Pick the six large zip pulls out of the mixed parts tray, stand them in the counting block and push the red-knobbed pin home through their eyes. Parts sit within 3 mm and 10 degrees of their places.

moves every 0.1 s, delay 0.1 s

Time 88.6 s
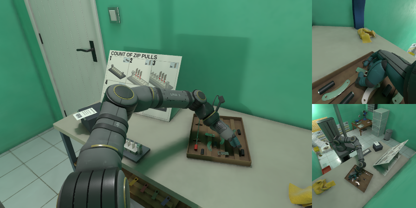C529 R564622395559580512520500402012t514522591i514556592m505537562e468562372

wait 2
Rt500501500
hold
Rt499501500
Rt499503500i500497500
Rt500505500i501495500
hold
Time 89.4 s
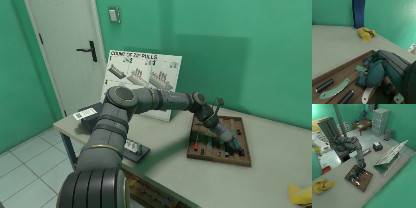C529 R563623395559580511520499402009t515524591i515555591m505537562e468563372

R501502500i500495500
Ri500495500
hold
R501501500t499502500
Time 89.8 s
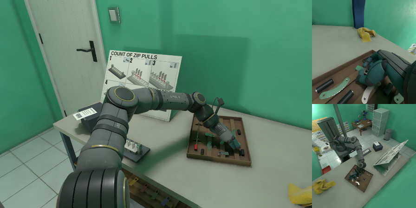C529 R563623395559580511520499402004t516527591i515550592m505537562e468563372

R501499501t499500499i500499499
R501497501t500502498i501496498m500500498
R501490500t500505497i501494497m500500497
R500485499t500503498i501496498
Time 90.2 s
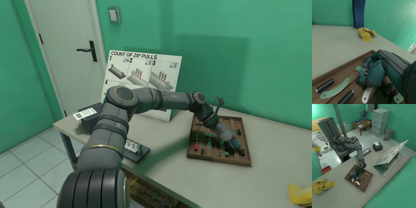C529 R564622395559580511520499402004t515526590i515549591m505537561e468562372

R500487499t500503499i500497499m501500497
hold
Rm500500497
hold
